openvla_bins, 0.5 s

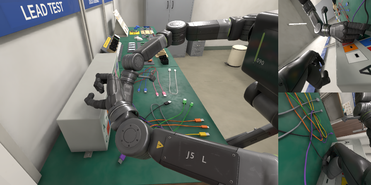R -84 92 602, -43 76 50, 11 59 -80, 0, tips 18 41 108, 19 52 109, 7 46 62, -10 44 55, -22 42 50. L -141 -9 424, -92 -16 36, -35 76 -54, 9, tips 18 -30 107, 18 -64 108, 6 -44 74, -10 -41 66, -21 -39 59. Base. Camera 431, -2 -83 -56

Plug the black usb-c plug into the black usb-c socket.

127 128 128 128 128 128 2 131 139 115 131 120 116 128 127 129 128 127 129 128 128 128 128 128 128 128 128 128 25 128 128 128 128 128 128 128 128 128 128 128 128 128 128 128 128 128 128
